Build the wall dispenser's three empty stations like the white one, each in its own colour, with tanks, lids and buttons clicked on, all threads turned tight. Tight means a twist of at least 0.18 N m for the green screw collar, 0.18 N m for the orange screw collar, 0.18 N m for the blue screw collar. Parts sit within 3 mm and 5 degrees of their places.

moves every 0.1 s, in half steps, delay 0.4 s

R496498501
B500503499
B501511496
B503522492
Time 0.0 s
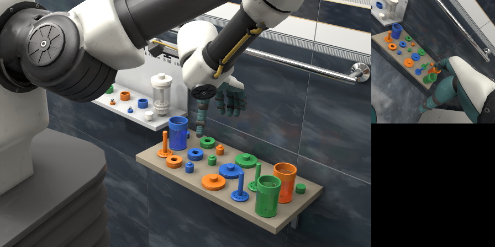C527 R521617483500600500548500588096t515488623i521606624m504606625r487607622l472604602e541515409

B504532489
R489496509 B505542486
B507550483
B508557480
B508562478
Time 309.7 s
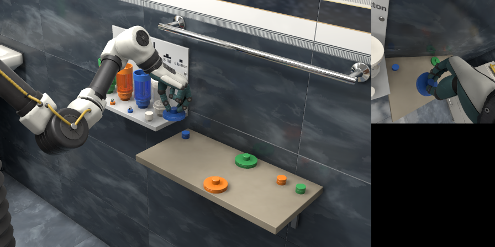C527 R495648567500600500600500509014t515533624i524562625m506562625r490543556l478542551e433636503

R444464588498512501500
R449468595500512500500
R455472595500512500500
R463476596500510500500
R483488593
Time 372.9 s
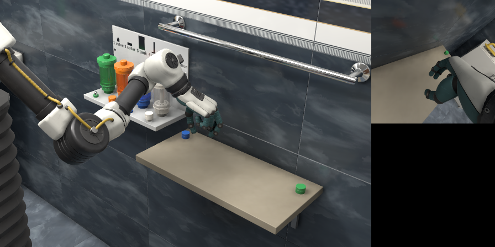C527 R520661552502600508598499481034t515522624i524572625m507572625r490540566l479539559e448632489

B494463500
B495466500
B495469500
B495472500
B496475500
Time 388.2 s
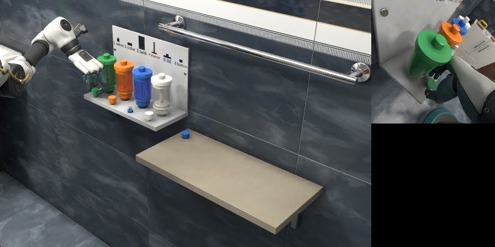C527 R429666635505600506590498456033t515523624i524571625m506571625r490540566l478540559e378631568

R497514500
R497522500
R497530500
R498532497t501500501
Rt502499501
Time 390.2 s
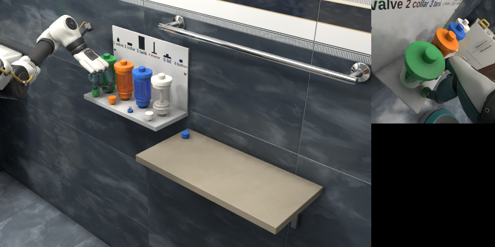C527 R434664633504600508590500456032t514524624i524571625m506571625r490540566l478540559e382632567

R497480500
R497472502
R496472485500498497500t497500499i500501500m500501500
R498478461502494496500t496502499
R505488428505488496500
R509494403508484497500t498502500
R514498386508482497500t499501500
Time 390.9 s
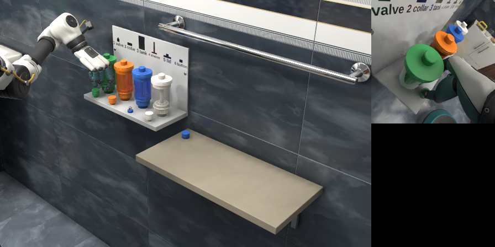C527 R434662633504600506590499456036t519520625i524571625m506571625r490540566l478540559e382632567

R514500381508480497500
R524500383506478498500
R536498392502476499500
R554494403497476500500
R568492415493474500500
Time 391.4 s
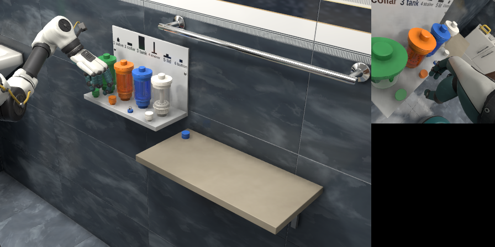C527 R436659618505599510593499464035t516522625i524572625m506571625r490540566l478540559e383644550

R575492430491474502500
R573496454494476499500
R571498471499478498500
R571502488503478500500
R576504504508476501500
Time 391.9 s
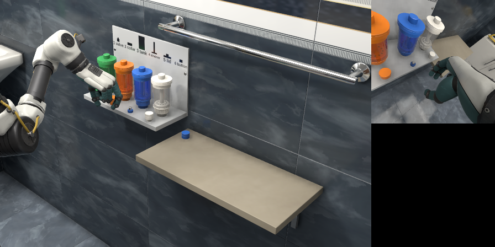C527 R445659592504599514599498483035t515522625i524572625m506572625r490540566l478540559e402649518

R584508514512476503500
R586510520515476503500
R585510523515476503500
R588510526515474503500
R599508527516470505500
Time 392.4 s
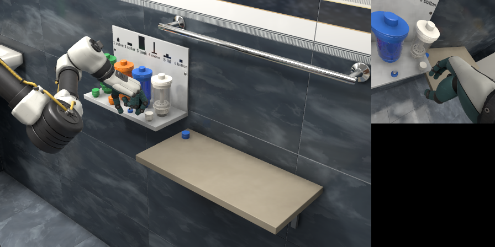C527 R466660583501599513600498506035t515522625i524572625m506572625r490540566l478540559e435625494

R606512527518470507500
R604520524516472505500
R587532521515476503500
R555540516511484501500
R526546511506492501500
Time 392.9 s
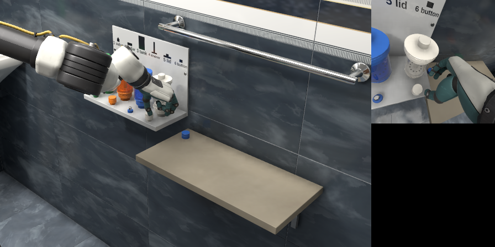C527 R488663588493597524596500528035t515522625i524572625m506572625r490540566l478540559e452592493

R506532505502496499500
R498514501
hold
hold
hold
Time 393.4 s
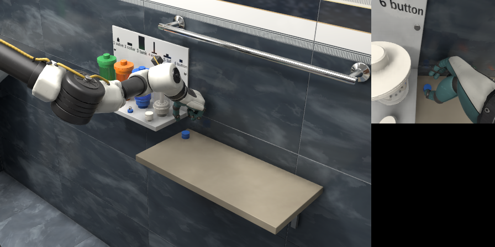C527 R506670593484593532590500544035t515522625i524572625m506572625r490540566l478540559e445613500

R497514500
R497530500
R497544500500502500500
R498544501
R496534501
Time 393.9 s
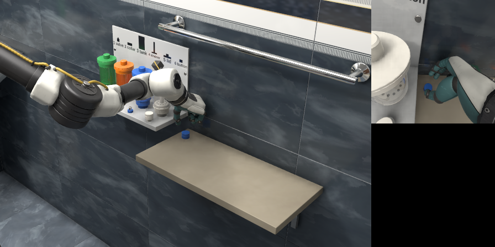C527 R506673593484593532589500545035t515522625i524572625m506572625r490540566l478540559e443615502

R496520501
hold
hold
hold
Rt500506500i500495500m500491500
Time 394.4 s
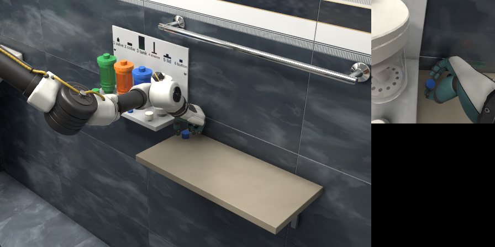C527 R506683593484593532590500544035t515522625i524572625m506572625r490540566l478540559e439623506

hold
R499498498i500495500m500495500
Rt500505500i500495500m500497500
Rt499500500i500495500m501500500
Rt500504499i500499500m500498500
Rt500509497i499498499m500496498r500501498l501500498
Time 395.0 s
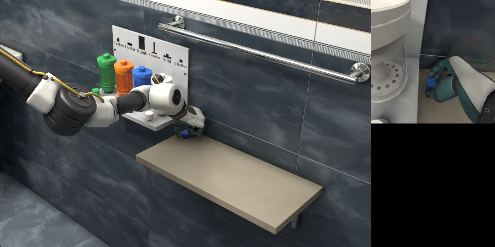C527 R506684594484593532590500544026t515526625i524568625m506565625r490540566l478540559e438623507

Rt501514496i499497498m500494498r500500497
Rt501512497l501501497
Rt500512497i500495499m500492498r500500497
Rr500500497l500500498
Rt500511497l500500498
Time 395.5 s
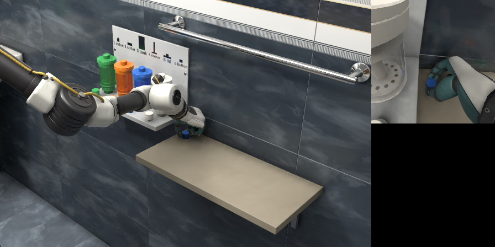C527 R506684593484593532590500544021t515528625i524564626m506564625r490540566l478540559e438623507

Rr500500497l500500498
R496494501
R494480499r500501497l500501498
R494462499500502500500
R492442496500506500500
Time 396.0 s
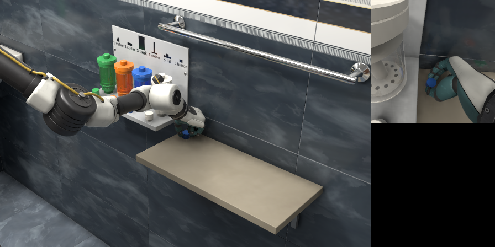C527 R506684593484593532590500544019t516529624i524563625m507564625r490540561l479540556e438623507

R488434494500508500500m499492497r500501499l500501498
R486438495500508500500
R489452496500506500500
R493472498r499501499
hold
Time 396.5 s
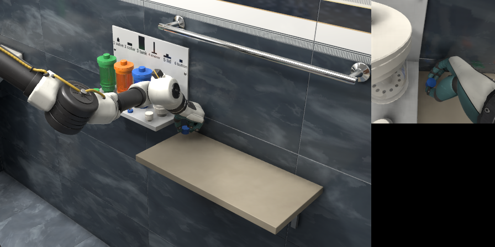C527 R506679593485593533590500543019t516529624i524563625m507564626r490541558l478541553e441620503

hold
R484490495500508500500
R467482490500518500500
R451474485500528500500
R443472481500534500500
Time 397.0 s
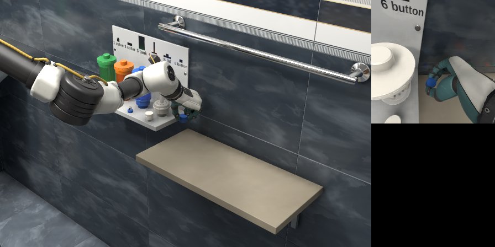C527 R504669593486593533592500539019t516529624i524563625m506563625r490542556l478542551e445612498

R437470480500536500500
R437470480500536500500
R436470486498536501500
R437472490498536501500
R438478502498530501500
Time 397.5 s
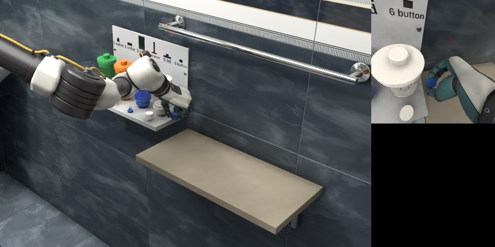C527 R498666591491593535597500526019t516529624i524563625m506563625r490542556l478542551e448604492

R439484512496522501500
R439490522496518501500
R443490534496518501500
R443492547496518501500
R443494557494518502500
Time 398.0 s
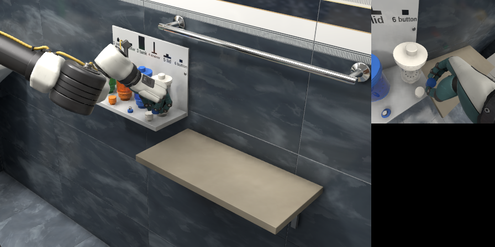C527 R482659587503593535600499493019t516529624i524563625m506563625r490542556l478542551e446606491

R444502568494518502500
R451510571494518502500
R465524552496512501500
R481530527
R494522505500502500500
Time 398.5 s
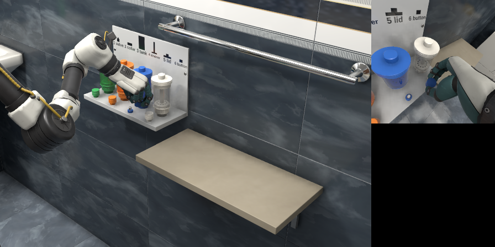C527 R468657596507595531597500477019t516529624i524563625m506563625r490542556l478542551e421639512

R499506498
hold
Rt499511497m500491496r500501499
hold
R497502500
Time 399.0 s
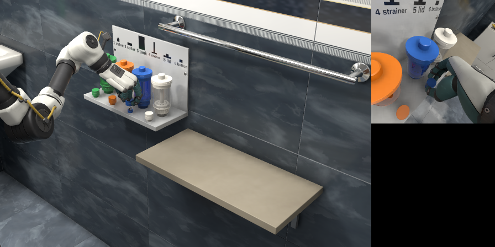C527 R461663606509596527595500469019t516529624i524563625m506563625r490542556l478542551e406646530

R498510501502500499500t500510498i499498499m500493497
R500516500t499508498i499499499m500494497
R499518498
R497512500i500499500
Rt500508498
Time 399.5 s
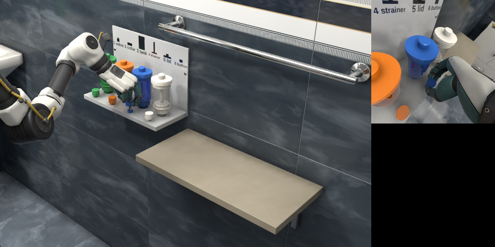C527 R461663606509596527595500469019t515529624i524563625m506563625r490543556l478542551e406646530

R497498500
hold
hold
Rt500505499m500495499
Rt500502500i500499500m500499500
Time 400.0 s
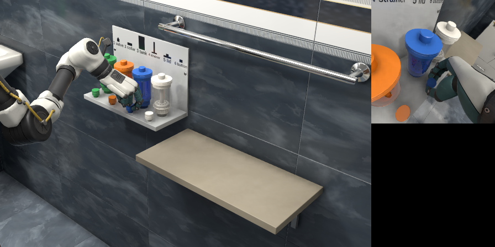C527 R461667607509596528595500469019t515529624i524564625m506563625r490543556l478542551e404646529

Rt500499500i500501500m500501500
Rt500497500i500504500m500503500
Rt500495500i500506500m500505500r500500501
Rt499494500i500506500m500506500r500499502l500500503
Rt500497500i500503500r500498506l501498505
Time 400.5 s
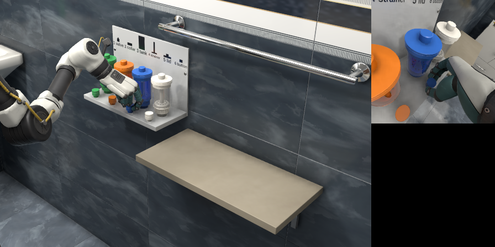C527 R461667606509596528595500469020t516529624i524564625m506564625r490543556l478542551e405646529

Rm500502500r500499504l501497506
Rr500499506l500499503
Rr500499505l500500502
Rl500500502
Rr500500502
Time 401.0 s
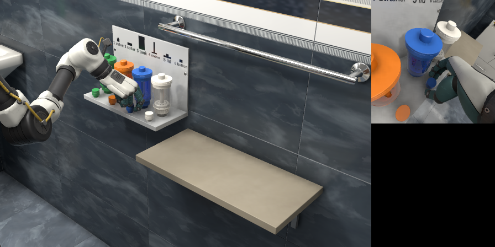C527 R461667607509596528595500469032t515523625i524570625m506570625r490542558l478542553e404646529

R499492498r500500501
R500476497l501500501
R508462497
R522468493
R533486487l500499501
R524500489
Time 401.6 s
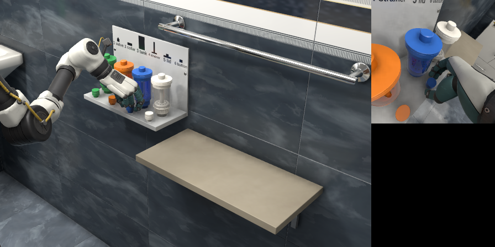C527 R461667606509596528595500469032t515523624i524570625m506571625r490540565l478540558e405646529

R509508495
R498512501
R497518502
R498526501
R500532503
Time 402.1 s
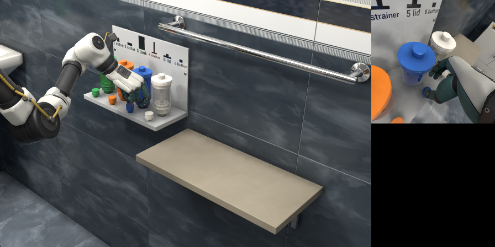C527 R467663605509596528595500469032t515523624i524570625m506571625r490540566l479539559e411644528

R500532503497502500500t500499500
Rt500499501
hold
Rt500498502
hold
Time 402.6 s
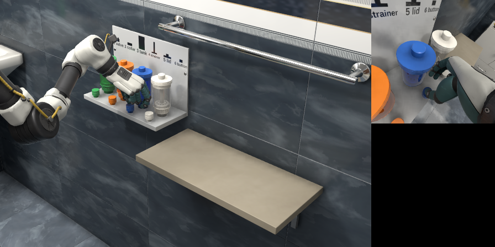C527 R466664605509595529595500469031t515524624i524570625m506571625r490540566l479539560e411644527

R498516501
R497494500
R498480501t500497501
R496472501
R483470498498504497500t500499500
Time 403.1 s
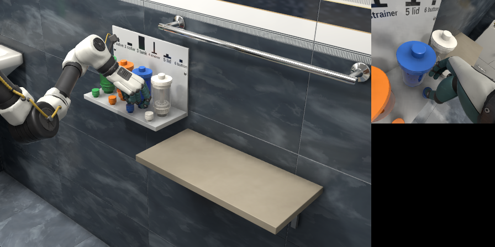C527 R466664605509595529595501468031t515524624i524570625m506571625r490540566l479539560e411644528

R465476494496510501500t500501499
R447488500491516502500
R431500512486520505500
R428508535482524509500
R439508555480524510500
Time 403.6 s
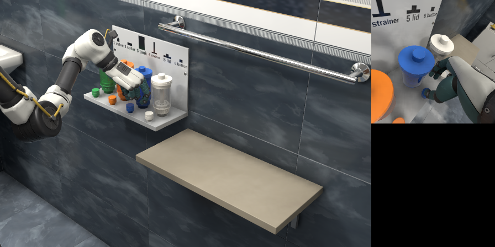C527 R465660605510596527594500467034t515522625i524570625m506571625r490540566l479539560e411644529

R461500560482520509500
R486490554485516509500
R500486536489510506500
hold
R500494500500502500500
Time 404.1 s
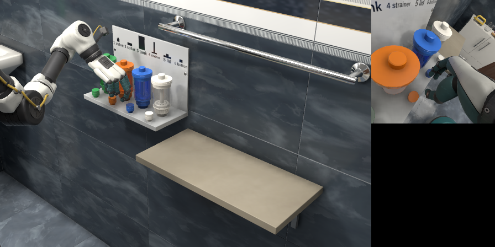C527 R450661612507599512587500450032t515523624i524570625m506571625r490540566l479539560e396643547

hold
R499496498
R497500500502500499500
R496510498506500495500
R495518494512498493500
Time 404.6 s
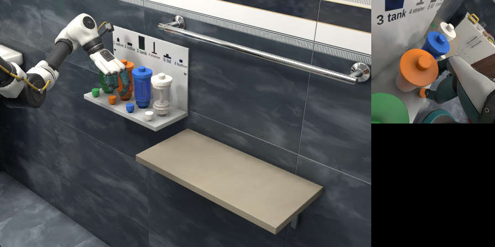C527 R450659618504600506583499445032t515523624i524570625m506571625r490540566l479539560e394635559

R496518495511498494500
R498514497505500496500
R499514498
R499518498
R499526498
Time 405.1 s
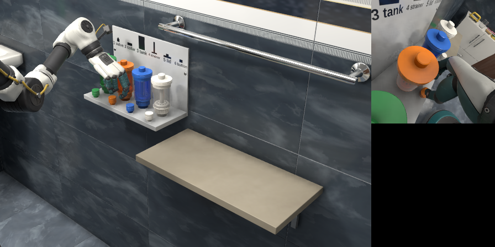C527 R450662617507599511583500445032t515523624i524570625m506571625r490540566l479539560e394638557

R499532498
R499534498t501499501
hold
hold
R499506498t502498502
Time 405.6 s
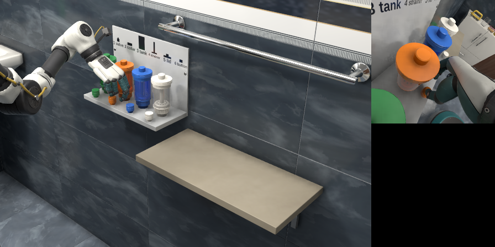C527 R450664618509599514583500445032t514524623i524570625m506571625r490540566l479539560e393639555

R497484500
R498474501t501498502
R494468499498498497500
R478476494497492500500t499501499
R463482491496484501500t499501499
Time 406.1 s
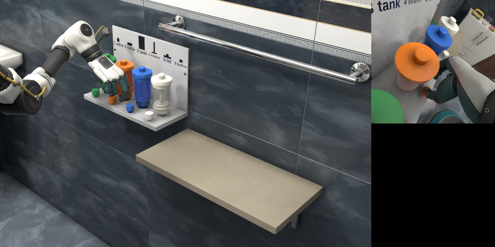C527 R449664618507599514583502445031t515524624i524570625m506571625r490540566l479539560e394639555

R446494489492474503500
R433502488489468506500
R427506488488464507500
R426506489488464504500
R437506490490468503500
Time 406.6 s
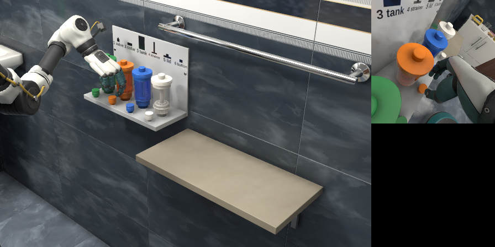C527 R447659617507599511586500449032t515523625i524570625m506571625r490540566l479539560e391639556

R451504492492476503500
R472500494
R489500496498496501500
hold
hold
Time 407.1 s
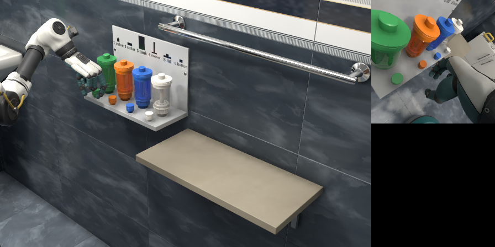C527 R429661614501600502597500478032t515523624i524570625m506571625r490540566l479539560e379644551

R497496500
R499494506502504499500
R505492519502512499500
R511492534503522498500
R517492548504530499500
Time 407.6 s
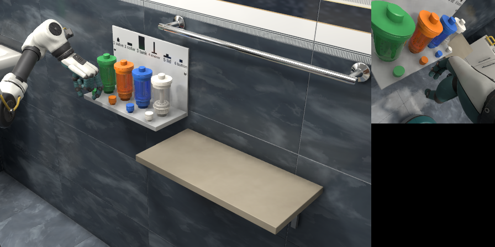C527 R427662614499600500598501481032t515523624i524570625m506571625r490540566l479539560e376645549

R520490553506534498500
R520488555506536498500
R517488548505534496500
R512490539505528496500
R508492524503518498500
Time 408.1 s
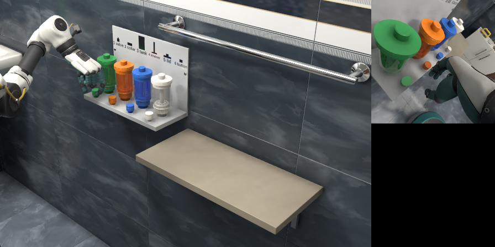C527 R430661622501600503594500465032t515523624i524570625m506571625r490540566l479539560e378641556

hold
hold
hold
hold
hold
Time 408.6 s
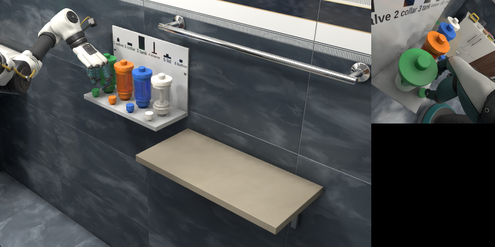C527 R434659632504600505583500445032t515523624i524570625m506571625r490540566l479539560e382629569

R497508500
R497520500
R496522498
R497514500
R497514500
R497518500
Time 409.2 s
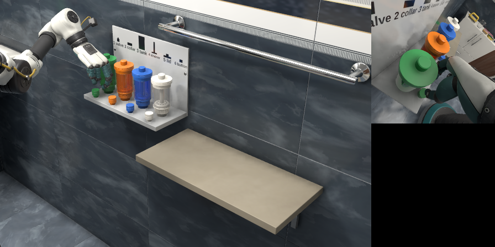C527 R434660632504600506583500445032t515523624i524570625m506571625r490540566l479539560e383629570

R498524497
R499532498
R500534497
Rt502498501
hold
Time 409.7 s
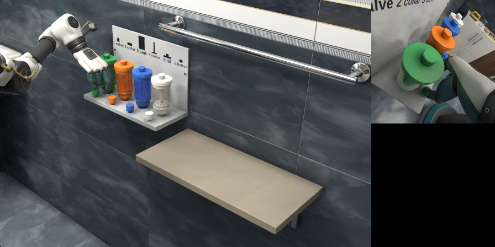C527 R433664632504600506583500445032t514524624i524570625m506571625r490540566l479539560e382630569

hold
R496506498t503498502
R497484500
R497474502t502497502
R497468500t501498500
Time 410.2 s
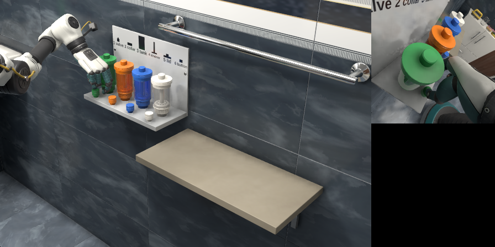C527 R434664632503600508583502445031t513524623i524570625m506571625r490540566l479539560e383630569

R489476483499492498500t499501499
R487484470497484500500
R483496455496474501500
R480500447497468502500
R477506440495464504500
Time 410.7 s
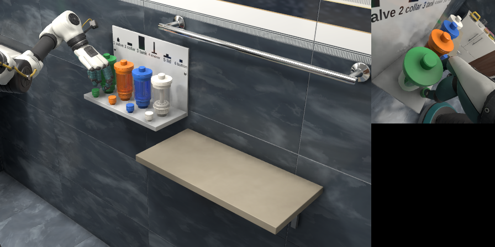C527 R434661633503600506583500445034t516521625i524570625m506571625r490540566l479539560e383629570

R477506440494464502500
R480506447494468502500
R485504461496476501500
R491502479
R494500492500496500500
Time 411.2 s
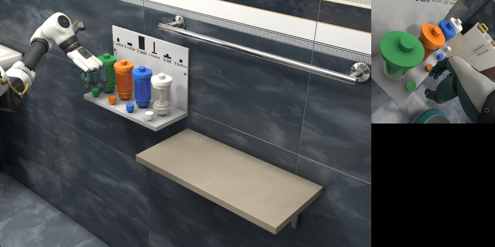C527 R430660624501600504592500462032t515523624i524570625m506571625r490540566l479539560e379639559

hold
R497496500
hold
hold
hold
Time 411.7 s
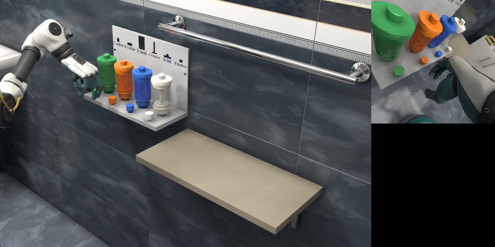C527 R427662614500600501598501481032t515523624i524570625m506571625r490540566l479539560e376645549

hold
hold
hold
hold
hold
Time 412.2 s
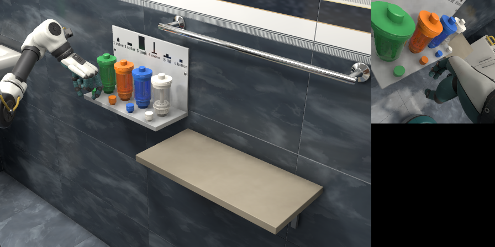C527 R427662614499600501598501481032t515523624i524570625m506571625r490540566l479539560e376645549

hold
hold
hold
hold
hold
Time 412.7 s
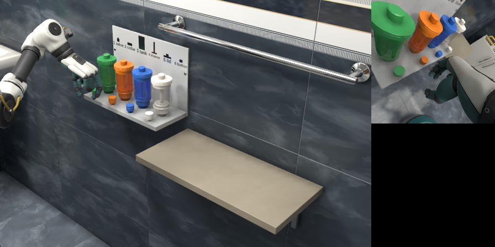C527 R427662614499600501598501481032t515523624i524570625m506571625r490540566l479539560e376645549

done
